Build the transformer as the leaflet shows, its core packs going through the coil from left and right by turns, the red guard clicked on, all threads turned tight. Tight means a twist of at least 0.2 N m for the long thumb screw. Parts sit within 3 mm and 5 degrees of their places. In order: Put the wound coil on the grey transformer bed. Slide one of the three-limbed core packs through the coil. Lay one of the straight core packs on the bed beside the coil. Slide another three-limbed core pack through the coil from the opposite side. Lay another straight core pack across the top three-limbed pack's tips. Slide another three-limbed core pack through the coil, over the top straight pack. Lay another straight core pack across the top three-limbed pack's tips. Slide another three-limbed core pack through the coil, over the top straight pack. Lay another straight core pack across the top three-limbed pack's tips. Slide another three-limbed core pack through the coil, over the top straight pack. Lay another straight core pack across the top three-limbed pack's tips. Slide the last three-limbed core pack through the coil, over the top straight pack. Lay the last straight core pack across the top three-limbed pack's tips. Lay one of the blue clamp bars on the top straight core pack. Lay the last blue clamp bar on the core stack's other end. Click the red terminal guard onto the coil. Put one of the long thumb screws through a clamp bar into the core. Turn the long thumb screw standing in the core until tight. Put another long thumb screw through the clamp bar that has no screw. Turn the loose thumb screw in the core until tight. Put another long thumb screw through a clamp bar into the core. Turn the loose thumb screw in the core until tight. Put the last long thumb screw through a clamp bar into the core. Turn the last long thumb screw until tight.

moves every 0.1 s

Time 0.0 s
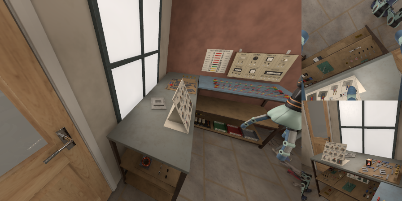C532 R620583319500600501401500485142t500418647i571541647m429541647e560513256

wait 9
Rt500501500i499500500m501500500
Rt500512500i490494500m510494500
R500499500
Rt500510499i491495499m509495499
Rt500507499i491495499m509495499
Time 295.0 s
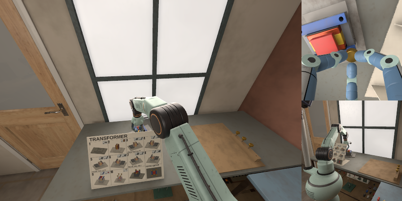C532 R476651385501600500485500401010t500485644i510506643m489506643e516557314

R500501500500450501500t500497501i504502502m496502502
R500504500500469501500t500495503
R500507500500489500500t500501502i501501503m499501503
R500506500t500502499i497498499m502499499
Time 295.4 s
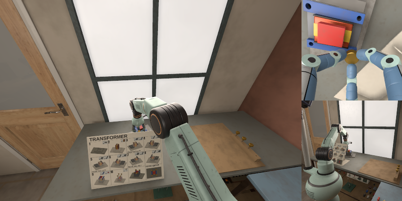C532 R476652385500600500524500403019t500482647i515509647m485509646e516557314

R500504500500504500500t500504498i493496497m506496498
R500504500500524500500m506496497
R500503501500544500500m505497498
R500503501500553500500i494498497
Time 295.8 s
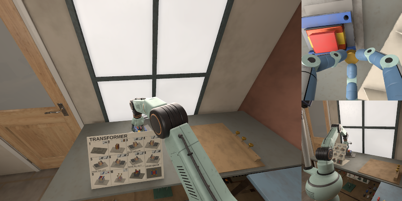C532 R476652385500600500481500402018t500483646i515507646m486509645e516557315

R500503501500555499500
R500503501500555499500
R500503500501555499500m504496498
R500503500501555500500i492499497
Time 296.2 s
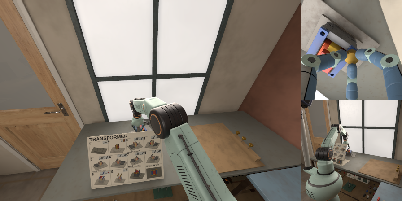C532 R476652384500600500415500448018t500483646i515507646m486509645e516557315

R500503501500555500500
R501503501500554500500
R500503501500555500500
R500503501500555500500
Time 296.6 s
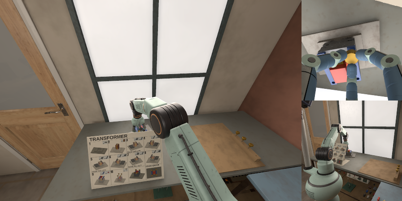C532 R476652385499600500404499527018t500483646i515507646m486508645e516557315

R501503501500555499500
R500503501500554499500
R500503501500554500500
R501503500500556500500
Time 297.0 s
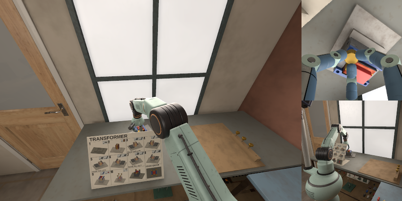C532 R476652385500600500454500589018t500482646i515507646m486508645e516557315

R501503500500555500500
R500503500500555500500
R501503500500555500500
R501503500500556499500
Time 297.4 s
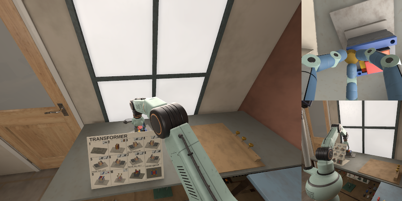C532 R476652385500600500534500594018t500482646i515507646m486508645e516557315

R500503500500554499500
R500503500501555500500
R500502500501555500500
R500502500500555500500
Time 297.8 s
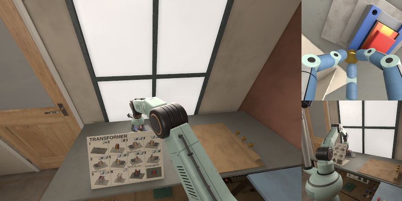C532 R476652385500600500592500539017t500482646i514508646m486508645e516557314

R500503500500554500500
R500503500500555500500
R500502500500555500500i494500498m504496498
R500503500500554499500
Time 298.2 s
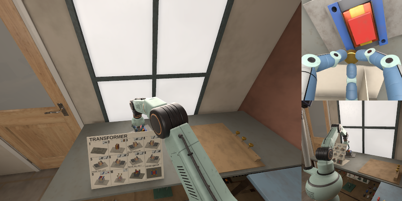C532 R476652385500600500595500469017t500482646i514508645m485508645e516557314

R500503500500552499500
R500502500500532500500
R500502500500512500500
hold
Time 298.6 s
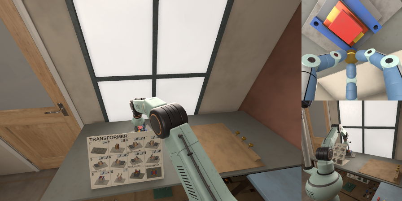C532 R476652385500600500569500428017t500482646i514508645m485508645e516557315

hold
R500499500t500502499i496499499m504498499
R499495500500497500500t500501500i499500500m501499500
R499495500500478500500t500499500i502500500m499501500
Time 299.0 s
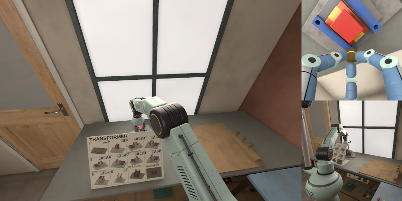C532 R476651384500600500571500429014t500484645i512508645m487507645e516557314

R500497500500457500500t500497500i505502500m497502500
R500499500500448500500t500496501i505502501m496503501
R500500500500446500500i504502501
R500500500499446500500t500498501m498502501
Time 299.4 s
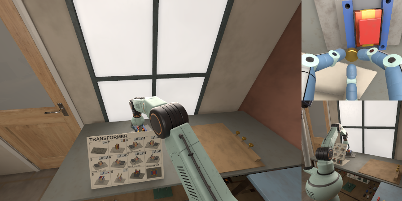C532 R476651384500600501600500494023t500480646i517510646m483509646e516556314

R500500501499446500500m498501501
R500501501499446501500
R501501500500447501500
R501500499500447500500
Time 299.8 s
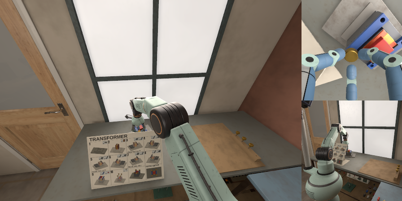C532 R476651384500600500565500576025t500479647i518510646m482510647e516556314

R500499500500446500500i501500501
R499500500499446500500
R500500500499447500500
R500501500499446500500
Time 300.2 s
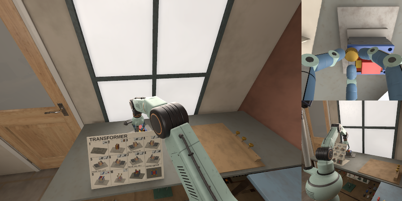C532 R476651384500600500488500599026t500479647i519510647m482510647e516556314

R500500500500446500500
R500500500500447500500
R500500500499446500500
R500500500499446500500
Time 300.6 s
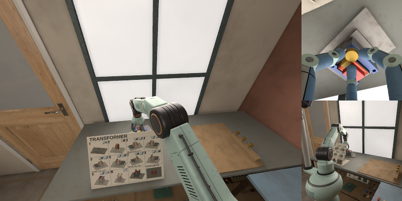C532 R476651385500600500426500567026t500479647i519510647m482510647e516556314

R500500500500446500500
R500500500500446500500
R500500500499446500500
R500500500499447500500
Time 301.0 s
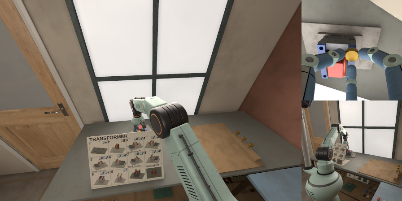C532 R476651385500600500402500480026t500479647i519510647m482510647e516556314

R500500500499447500500t500501500i498499500m501500500
R500500500500446500500t500505498i494497497m506497497
R500501500500446501500t500501500i499500500m501500500
R500500500500447501500t500504498i494497497m506497497
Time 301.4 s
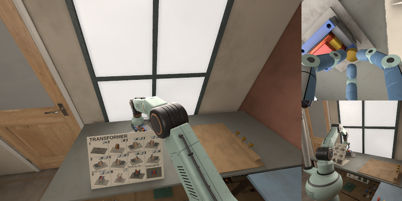C532 R476651385500600500447500415020t500482646i516509646m484509646e516556314

R500500500500446500500t500507497i490495495m509495496
R500500500500446500500t500499501i501501501m499501501
R500501500499450500500
R500504500500469500500
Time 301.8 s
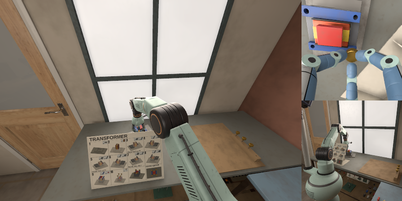C532 R476651385500600500519500402019t500482646i514509646m485509646e516557314

R500507500500489500500t500500501i502501501m498501501
R500506499t500504498i496497498m504497498
R500504500500504500500t500506498i493495497m507496497
R500503500500523500500i493496497
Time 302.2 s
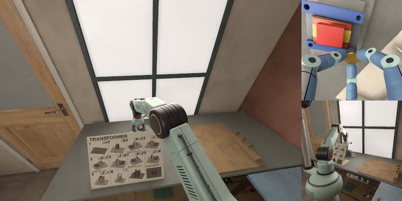C532 R476653385500600500517500401019t500483646i515508646m485509646e516557315

R500503500500543500500
R500503500500553500500m505496498
R500503500500555499500
R500503500500556499500
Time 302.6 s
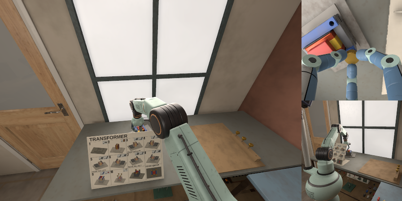C532 R476653385500600500443500418018t500483646i515508646m485509646e516557315

R500503500501554500500
R500503500501555500500
R500503500500555500500
R500503501500555500500
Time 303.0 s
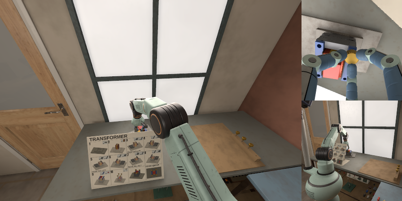C532 R476653385500600500403500476018t500483647i515508646m485509646e516557315

R500503501500555500500
R500503500500556500500i492498498
R500503500500555500500
R500503501500554500500
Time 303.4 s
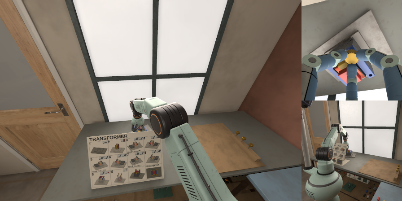C532 R476653385499600500423499563018t500482647i515508646m485508646e516557314

R500503501500555500500
R500503500500555499500
R500503500500555499500
R500503501500555500500
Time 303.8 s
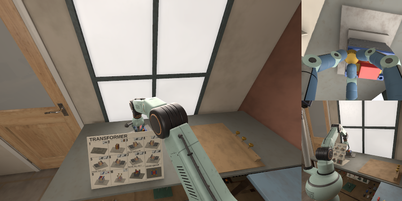C532 R476653384500600500493500600018t500482647i515508646m485508646e516557314

R500503501500555500500
R500503500500555500500
R500503500501555500500
R500503500501555500500
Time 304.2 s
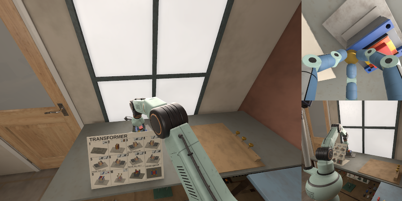C532 R476653385500600501569500572018t500482647i514508646m485508646e516557314

R500503500500555500500
R500503500500555500500
R500503500500555499500
R500503500500555500500
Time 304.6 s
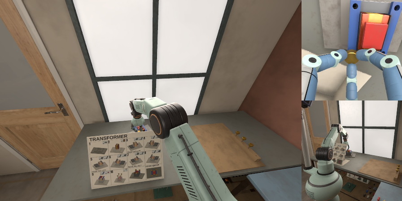C532 R476653385500600500600500499018t500483647i514509646m485508646e516557314

R500503500500555500500
R500503500500556500500
R500503500500552500500
R500503500500532500500
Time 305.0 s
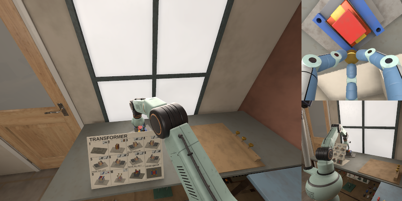C532 R476653385500600500572500431018t500483647i514509646m485508646e516557314

hold
R500503500500503500500
hold
hold
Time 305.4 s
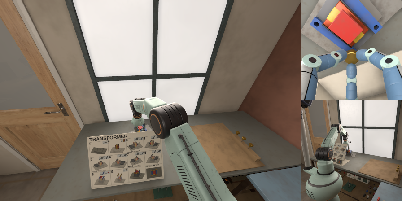C532 R476653385500600500569500428018t500483647i514509646m485508646e516557314

R500499500t500503498i495498497m504498498
R500496500500496500500t500501499i498499499m502499499
R500496501500477500500t500498500i501501500m499501500
R500497500499457500500t500495501i505502501m495503501
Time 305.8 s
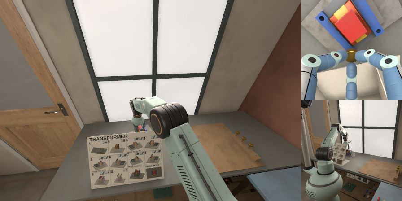C532 R476651385500600500585500447017t500482646i513508646m486508645e516556314

R500499500499449500500t500495501i506503501
R500500500500447500500m497502501
R500500500500446500500
R500500500500446500500
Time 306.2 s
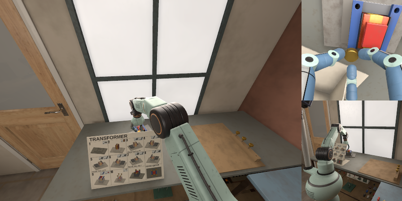C532 R476651385500600500597500525026t500479647i518511646m482510646e516556314

R500500500499447500500
R500500500499447500500
R500501500499446501500
R500500500500447501500
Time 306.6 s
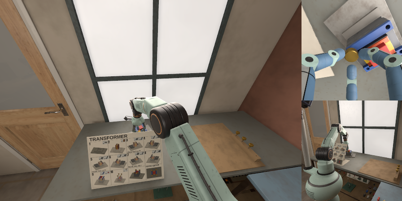C532 R476651384500600500548500587026t500479647i518511646m482510646e516556314

R500500500500446500500
R500500500500446500500
R500501500499446500500
R500500500499446500500
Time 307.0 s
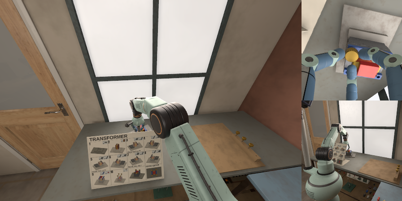C532 R476651384500600500468500595026t500479647i518511646m482510646e516556314

R500500500499446500500
R500500500500446500500
R500500500500446500500
R500500500499446500500
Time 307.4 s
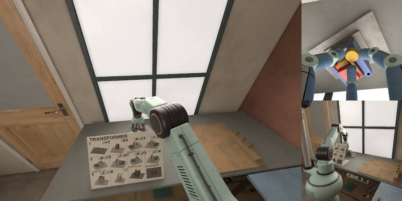C532 R476651385500600500409500541026t500479647i518511646m482510646e516556314

R500500500499447500500
R500500500500447500500
R500500500500446500500
R500500500499445500500t500501500
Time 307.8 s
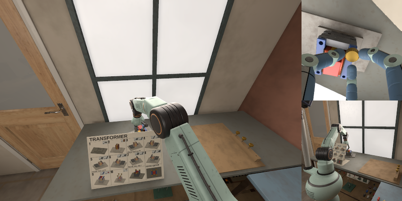C532 R476651385500600500408500461026t500479647i518511646m482510646e516556314

R500500500499446500500t500504498i496497498m505497498
R500500500500446501500t500502500i498499500m502499500
R500500500500446501500t500504499i495497498m505497498
R500500499500447500500t500508497i490494495m509495495
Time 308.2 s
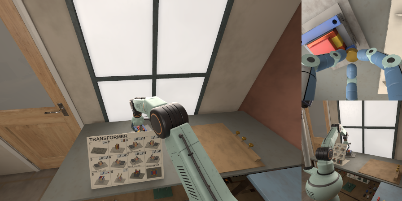C532 R476651385500600500466500406018t500482646i515509645m486508645e516556314

R500501500500447500500t500501500i498499500m502499500
R500501500500450500500t500497501i504502502m496502502
R500504500500469500500
R500506500500489500500t500499501i503502502m497502502
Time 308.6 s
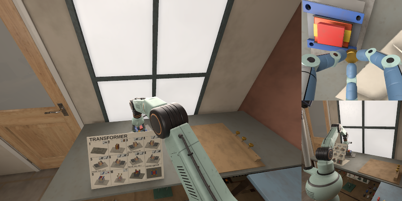C532 R476652384500600500523500403020t500482646i516509646m485508646e516557314

R500506500t500503499i496498499m504498499
R500504500500504500500t500505498i493496497m507496497
R500504500500523500500
R500504501500544500500
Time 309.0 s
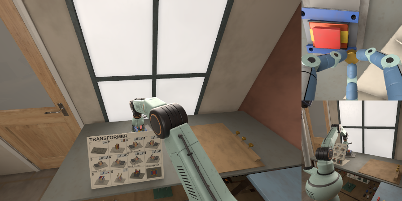C532 R476653385500600500501500400018t500483646i515508646m486509645e516557315

R500503501500553500500m505496498
R500503500500555499500
R500503500500555499500i493498497
R500504501500555500500
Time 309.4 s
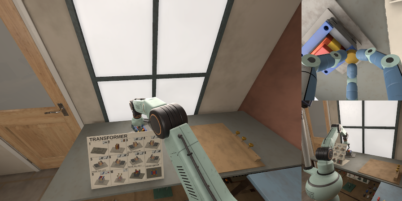C532 R476653385500600500428500431018t500483646i515508646m486509645e516557315

R501503501500555500500
R501503500500556500500
R500503500500555499500
R500503500500555499500
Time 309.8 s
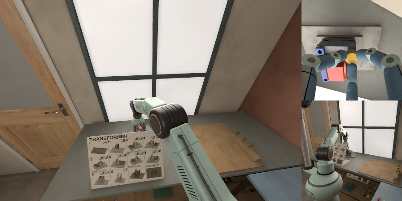C532 R476653385500600500400500497018t500483646i515508646m486509645e516557315

R500503500500555500500i493499498m504495498
R500503500500554500500
R500503500500554500500
R500503500500555500500
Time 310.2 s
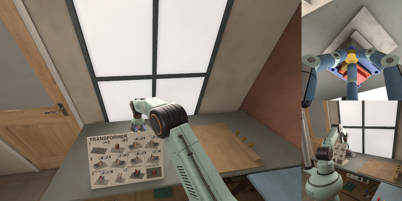C532 R476653385500600500437500578018t500483646i515508646m486509645e516557315

R500503500500555500500
R500503500500555500500
R500503500500555500500i492501497m503494498
R500503500500555499500
